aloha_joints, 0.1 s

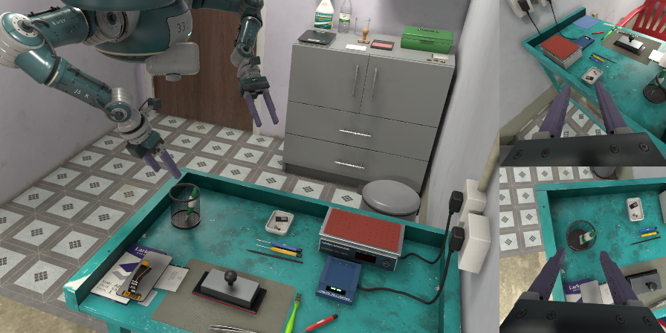R joints 21 100 -65 134 82 -27 134, 206 -243 888, 21 41 -89, 96 -25 11, 60. L joints 77 52 -117 123 -4 -32 -98, 365 53 926, 58 -58 -57, -71 -71 0, 42. Torso joints 593. Camera 718 -1079 1497, -28 80 -52, 93 35 4
[1.343, 0.904, -2.049, 2.155, -0.065, -0.558, -1.706, 0.53, 0.366, 1.753, -1.138, 2.331, 1.433, -0.476, 2.334, 0.75, 0.593]

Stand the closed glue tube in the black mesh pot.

done
